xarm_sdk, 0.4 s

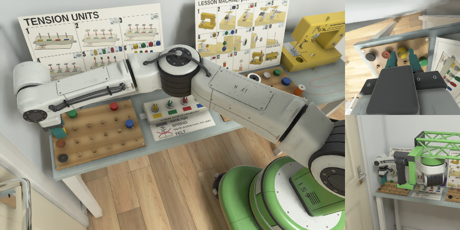R 875 -388 27, 0 0 -100, 4 -100 0, 34. Base. Camera 722 42 704, -26 -49 -83, -95 30 12
arm.set_servo_cartesian([874.8, -388.3, 27.4, -180.0, 0.0, 2.6])
arm.set_gripper_position(310)
base.move(0.0, 0.0, 0.0)

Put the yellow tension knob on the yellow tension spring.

arm.set_servo_cartesian([875.2, -388.5, 13.9, -180.0, -0.1, 2.6])
arm.set_gripper_position(247)
base.move(-0.2, -0.1, 0.0)
